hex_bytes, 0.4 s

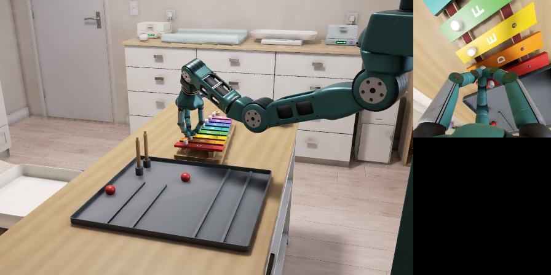R -60 504 1383, -1 100 1, 26 1 -96, 0, tips 0 -6 153, 7 4 151, -7 4 153. Base. Camera 1366, 0 35 93, 100 0 0

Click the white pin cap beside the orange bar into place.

7FF803874800800800FFF8008008007F77F680C800800800800800800
